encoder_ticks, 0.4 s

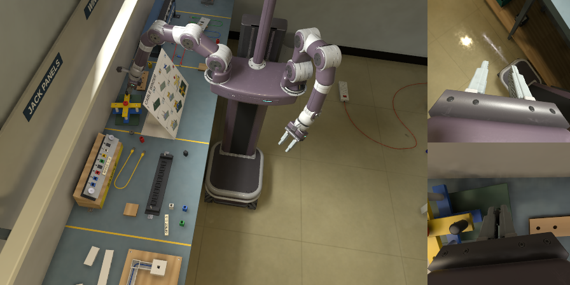R joints 100 59 26 73 86 7 74, 1 -695 69, 7 -37 -93, -98 -18 0, 11. L joints 25 -5 70 113 105 29 4, 310 187 190, 35 -36 -87, -73 -69 -1, 41. Torso joints 854. Base. Camera 1308 -104 1553, -57 -3 -82, -14 99 6
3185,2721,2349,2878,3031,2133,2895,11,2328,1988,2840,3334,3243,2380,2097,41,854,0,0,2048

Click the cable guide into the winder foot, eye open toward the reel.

3188,2738,2360,2852,3037,2134,2887,0,2328,1988,2840,3334,3244,2380,2097,41,854,0,0,2048
